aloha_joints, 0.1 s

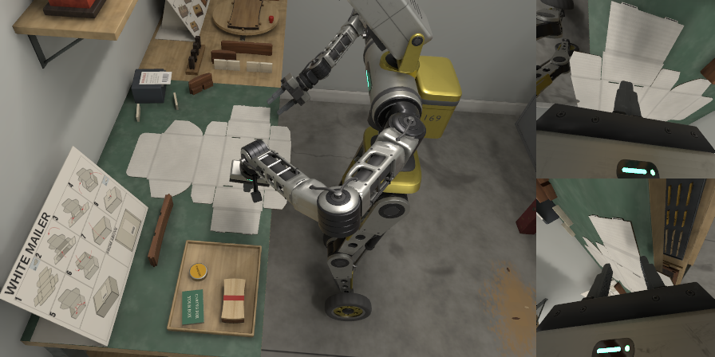R joints -7 75 -37 136 -1 -35 173, 366 -221 53, 72 32 -61, -66 7 -74, 49. L joints 97 60 -110 113 91 -60 141, 427 211 108, 13 -24 -96, 99 2 12, 0. Torso joints 474. Base. Camera 352 977 1082, 1 -64 -77, -100 -6 4
[1.685, 1.047, -1.913, 1.964, 1.588, -1.053, 2.464, 0.00, -0.124, 1.314, -0.648, 2.368, -0.020, -0.615, 3.013, 0.45, 0.474, 0.000, 0.000, 0.000]

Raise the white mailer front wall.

[1.686, 1.079, -1.911, 2.044, 1.615, -1.057, 2.496, 0.00, -0.476, 1.265, -0.383, 2.339, -0.224, -0.437, 3.022, 0.51, 0.473, 0.000, 0.000, 0.000]
